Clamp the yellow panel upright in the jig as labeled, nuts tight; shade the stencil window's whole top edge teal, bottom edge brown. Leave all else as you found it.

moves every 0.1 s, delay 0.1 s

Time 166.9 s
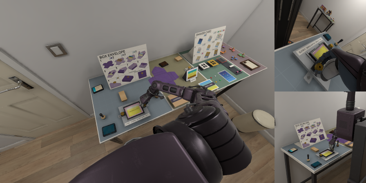C557 R513673326500600500415500447017t513526603i520556605m505556605r492534553l483533548e574600300 E471557

R499499499500517499500t503527487i498484495r500500498l500500498
R500499499500539499500t502526488i498485495r500500498
R500499499501555499500t501521492i498488497m500490496r500500498l500500498
R499499498501557500500t501515495i499490497m500492497r500500498e524502467
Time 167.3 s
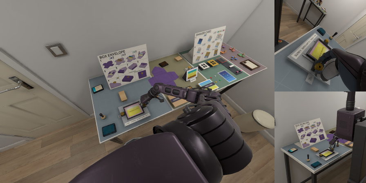C557 R513673326501600500403501477017t513526603i520556605m505556605r492534550l482533546e578599298 E471557

R498499499501557501500t501517494i499489497m500490497r500500498l500501498e514523449
R498499499501557502500t502519493m500490496r500501498e500541432
R498498500501560501500
R499498501501561500500t503519493i498492498m500491497l500501499
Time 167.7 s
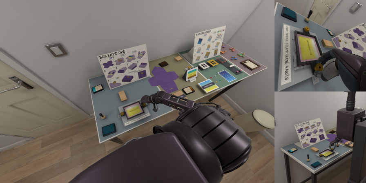C557 R512673326500600499414500551018t512525604i521555605m505556605r492534548l482534544e583606280 E471557

R500498502501563499500t502511497i499495499m500495499
R501499502501564499500t500501500i500499500m500499500r500499500l500500501
R501499501501542499500t499498500i500501500m500502500l500499501e447524463
R500499501500498499500t499497500i500503500m500505500
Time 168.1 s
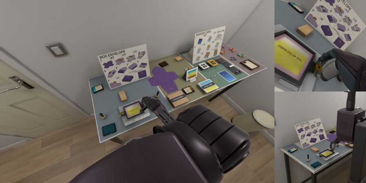C557 R513673326499600500479500598020t513523604i521556606m505556605r492534548l482534543e563625252 E471557

R500500501500458499500t500496499i500504499m500505499
R501501500500440500500m500503500
R500501499499439500500i500502500m499500500
R498500498499440500500t500498500m500499500r500500502l500500501
